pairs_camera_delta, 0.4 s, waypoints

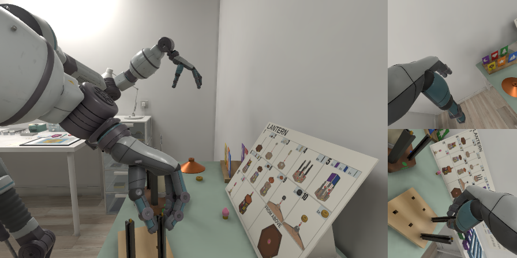R -64 177 406, 18 95 -26, 91 -6 42, 8, tips 22 42 153, 34 70 155, 9 71 155. L -42 -251 1202, -2 98 18, -100 -1 -7, 119, tips 21 14 152, 30 -130 154, 6 -130 154. Base. Camera 371, 2 -98 -18

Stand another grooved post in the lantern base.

R: position x=+0 y=+0 z=+0 grip=-8 thumb thumb_x=+2 thumb_y=+19 thumb_z=-5 index index_x=-1 index_y=-6 index_z=-3 middle middle_x=-1 middle_y=-9 middle_z=-4 | L: position x=+0 y=+0 z=+0 | base forward=+0 left=+0 turn_left=+0.0
